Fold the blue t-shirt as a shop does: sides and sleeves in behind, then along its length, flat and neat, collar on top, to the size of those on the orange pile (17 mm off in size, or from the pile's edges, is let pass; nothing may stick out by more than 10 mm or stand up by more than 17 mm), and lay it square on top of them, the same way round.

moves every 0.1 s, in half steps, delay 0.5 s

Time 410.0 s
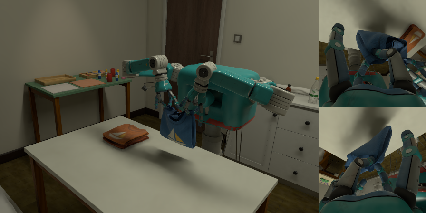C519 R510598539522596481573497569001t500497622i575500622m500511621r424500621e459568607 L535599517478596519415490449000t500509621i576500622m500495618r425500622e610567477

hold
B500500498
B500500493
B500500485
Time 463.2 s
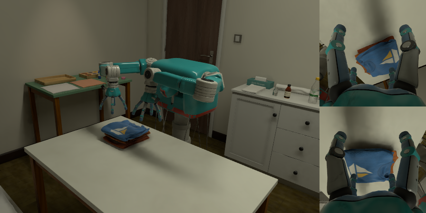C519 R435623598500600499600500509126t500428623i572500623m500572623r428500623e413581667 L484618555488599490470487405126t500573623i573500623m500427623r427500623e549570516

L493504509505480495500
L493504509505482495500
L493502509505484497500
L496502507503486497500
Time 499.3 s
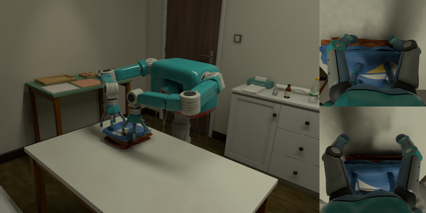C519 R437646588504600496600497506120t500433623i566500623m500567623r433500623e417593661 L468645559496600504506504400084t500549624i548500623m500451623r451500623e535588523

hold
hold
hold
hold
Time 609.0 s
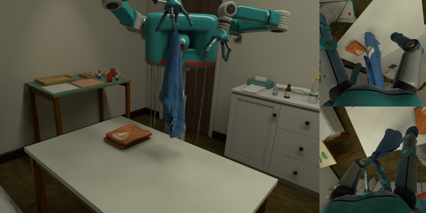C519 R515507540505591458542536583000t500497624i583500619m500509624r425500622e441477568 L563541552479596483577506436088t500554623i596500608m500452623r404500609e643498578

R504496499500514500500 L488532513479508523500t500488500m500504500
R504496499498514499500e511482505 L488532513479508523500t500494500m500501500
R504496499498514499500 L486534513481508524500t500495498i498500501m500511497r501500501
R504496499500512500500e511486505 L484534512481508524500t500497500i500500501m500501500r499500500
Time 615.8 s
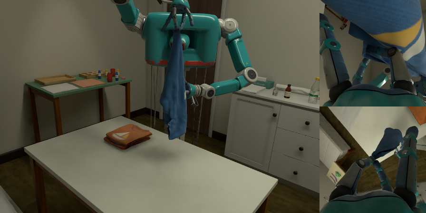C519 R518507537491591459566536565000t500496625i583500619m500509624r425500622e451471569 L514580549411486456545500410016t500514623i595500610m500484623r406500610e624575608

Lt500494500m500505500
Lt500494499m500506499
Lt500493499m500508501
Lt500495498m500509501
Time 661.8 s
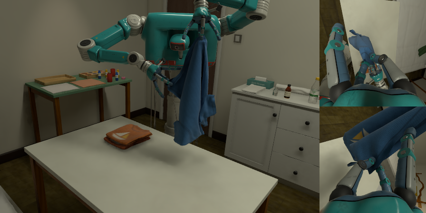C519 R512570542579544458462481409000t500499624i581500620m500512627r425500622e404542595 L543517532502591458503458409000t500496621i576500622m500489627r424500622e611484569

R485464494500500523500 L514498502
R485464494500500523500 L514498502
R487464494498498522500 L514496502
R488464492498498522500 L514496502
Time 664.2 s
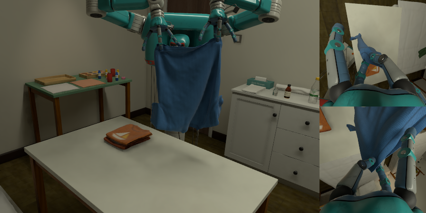C519 R501527533513590459497459409000t500499624i581500620m500512627r425500622e423487573 L560519532501590457503457410000t500496621i576500622m500489627r424500622e628486573

R504486501500498506500
L501498504
R498496501
hold
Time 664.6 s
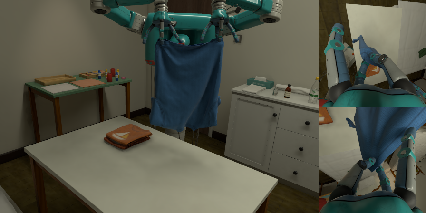C519 R502521532504591458501458409000t500499624i581500620m500512627r425500622e428483571 L562519532501590457503457410000t500496621i576500622m500489627r424500622e629487573

hold
hold
hold
L499496502
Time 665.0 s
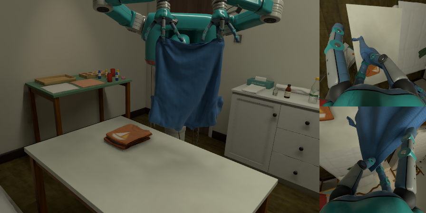C519 R502519531501591458503458409000t500499624i581500620m500512627r425500622e431481571 L562519532501590457503457410000t500496621i576500622m500489627r424500622e630487574

hold
hold
hold
hold
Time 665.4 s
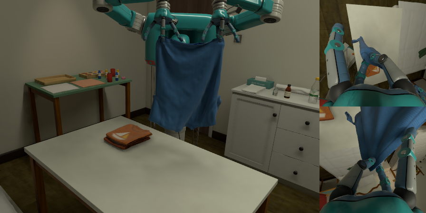C519 R502519531501591458503458409000t500499624i581500620m500512627r425500622e431481571 L562519532501590457503457410000t500496621i576500622m500489627r424500622e630487574

hold
hold
hold
hold
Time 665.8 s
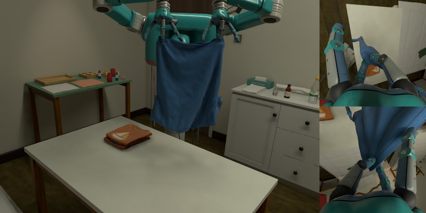C519 R502519531501591458503458409000t500499624i581500620m500512627r425500622e431481571 L562519532501590457503457410000t500496621i576500622m500489627r424500622e630487574

hold
hold
hold
hold
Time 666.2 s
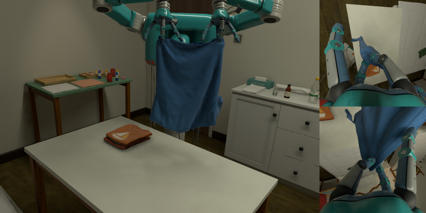C519 R502519531501591458503458409000t500499624i581500620m500512627r425500622e431481571 L562519532501590457503457410000t500496621i576500622m500489627r424500622e630487574

hold
hold
hold
hold
L501498502
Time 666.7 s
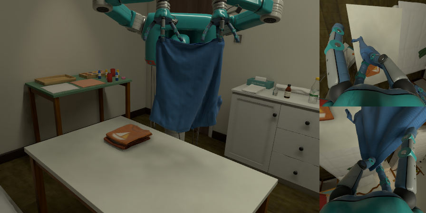C519 R502519531501591458503458409000t500499624i581500620m500512627r425500622e431481571 L562519532501590457503457410000t500496621i576500622m500489627r424500622e630487574

R497498503 L503498503
R495498503 L505496504
R493496502 L505496504
R493496502 L507496504
R493498502 L508496502
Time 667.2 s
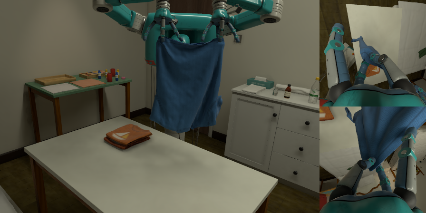C519 R502519531501591458503458409000t500499624i582500620m500512627r425500622e431481571 L562519532501590457503457410000t500496621i576500622m500489627r424500622e630487573

R493498502 L508498502
R493496502 L505498504
R495496503 L503496503
R495496503 L503496503
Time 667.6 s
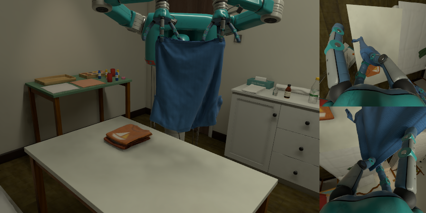C519 R501519531501591458503458409000t500499624i582500620m500512627r425500622e430481571 L563519532501590457503457410000t500496621i576500622m500489627r424500622e631487574

hold
L501498502
hold
hold
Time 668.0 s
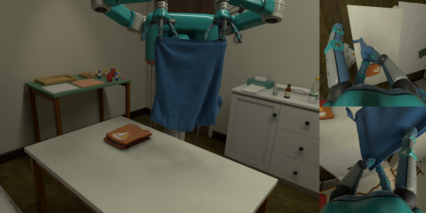C519 R500519531501591458503458409000t500499624i582500619m500512627r425500622e429481572 L565519532501590457503457410000t500496621i576500622m500489627r424500622e632487574

hold
hold
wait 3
R501498502
L499496504
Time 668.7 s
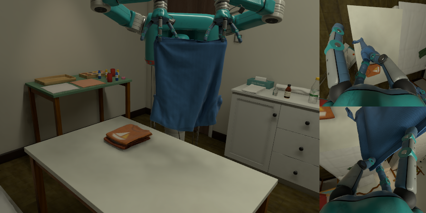C519 R499519531501591458503458409000t500499624i582500619m500512627r425500622e428481572 L565519532501590457503457410000t500496621i576500622m500489627r424500622e633487575

R501498502 L497496503
R503496503
L498498501
hold
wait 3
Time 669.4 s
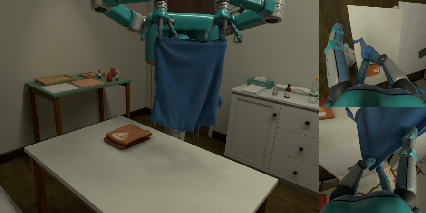C519 R500519531501591458503458409000t500499624i582500619m500512627r425500622e429481572 L565519532501590457503457410000t500496621i576500622m500489627r424500622e632487575

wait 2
B500500501
B500500507
B500500518
B500500530
L503496505 B500501540
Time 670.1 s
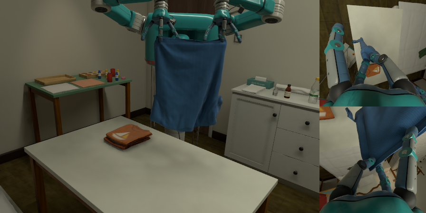C519 R500519531501591458503458409000t500499624i583500619m500512627r425500622e429481571 L565519532501590457503457410000t500496621i576500622m500489627r424500622e632487574

R501498502 L503496505500498500500 B500503548
R502498501 B500504555
L502498499 B500506563
R502498501 B500508569
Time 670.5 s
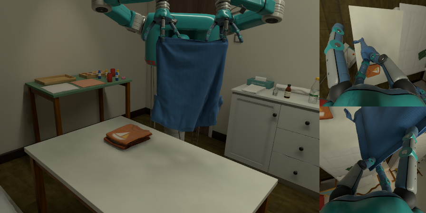C519 R503519530503591458506458409000t500499624i583500619m500512627r425500622e430481569 L568519533503590457506457410000t500496621i576500622m500489627r424500622e633487577

B500510572
L501498502 B500513571
B500516572
B499518570
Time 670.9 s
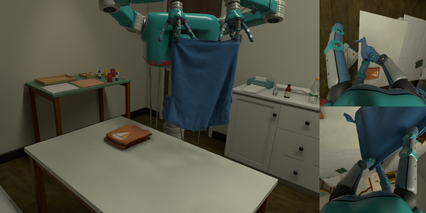C519 R520519527509591459520458411000t500499624i583500619m500512627r425500622e441481556 L584518540509590458521457412000t500496621i576500622m500489627r424500622e641487592

B499522564
B498524565
B498527559
B498529553
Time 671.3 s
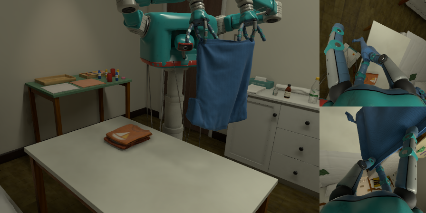C519 R547519527518591463540458418000t500499624i583500619m500512627r425500622e463481537 L606519555519590462541457419000t500496621i576500622m500489627r424500622e649487617

B498532545
R498498501 L498496499 B500500498
B501499484
B498499486
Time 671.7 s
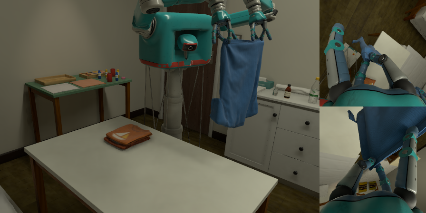C519 R571519532526591467557458429000t500499624i583500619m500512627r425500622e488481523 L623519571526590466557457430000t500496621i576500622m500489627r424500622e652487643

hold
hold
hold
hold
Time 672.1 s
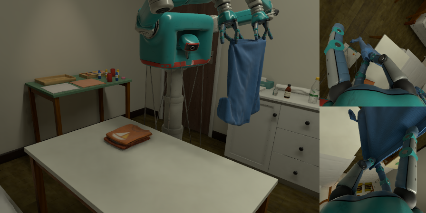C519 R576519534527591468559458431000t500499624i583500619m500512627r425500622e497481520 L627518575528590467559457432000t500496621i576500622m500488627r424500622e652487651

L501500496
hold
hold
hold
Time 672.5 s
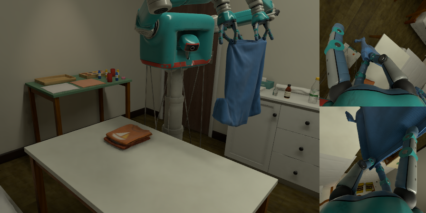C519 R576519534527591468559458431000t500499624i583500619m500512627r425500622e495481521 L626518574528590467559457431000t500496621i576500622m500488627r424500622e653487649

hold
B500500500
hold
hold
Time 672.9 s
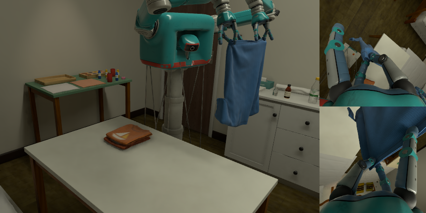C519 R575520533526591468558458430000t500499624i583500619m500512627r425500622e494481521 L626519573527591467559457431000t500496621i576500622m500488627r424500622e652487648

hold
hold
hold
B500500498
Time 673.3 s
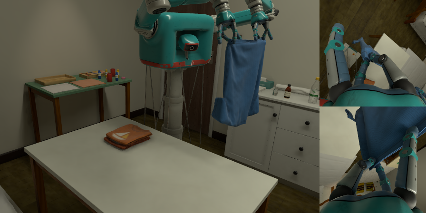C519 R575520533527591468558458430000t500499624i583500619m500512627r425500622e494481521 L626518573527590467558457431000t500496621i576500622m500488627r424500622e652487648

B500500495
B500500492
B500500491
B500500500
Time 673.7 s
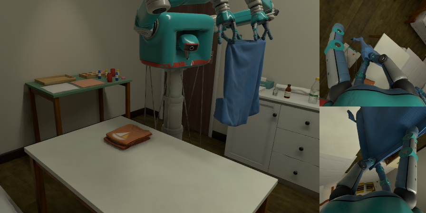C519 R575520533527591468558458430000t500499624i583500619m500512627r425500622e494481521 L626518574527590467558457431000t500496621i576500622m500488627r424500622e652487648

hold
R501498502 L501498504
R503498503 L501498504
hold
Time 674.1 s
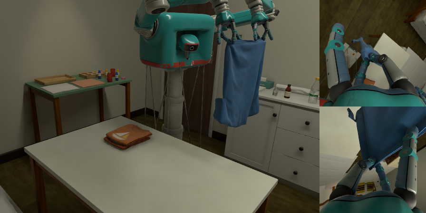C519 R574520533526591468557458429000t500499624i583500619m500512627r425500622e493481522 L625519572527590467558457430000t500496621i576500622m500488627r424500622e653487647

hold
hold
hold
hold
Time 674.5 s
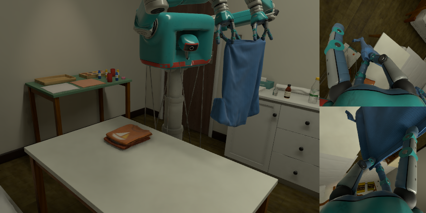C519 R573520533526591467557458429000t500499624i583500619m500512627r425500622e492481522 L625519572527590467557457430000t500496621i576500622m500488627r424500622e653487646

R496498501
L498498499
hold
R498496501 L498496501
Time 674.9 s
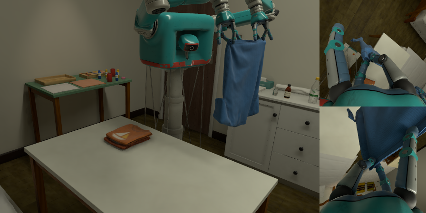C519 R574520533526591468557458429000t500499624i583500619m500512627r425500622e493481522 L625519573527590467558457430000t500496621i576500622m500488627r424500622e653487647

hold
L498496501
hold
hold
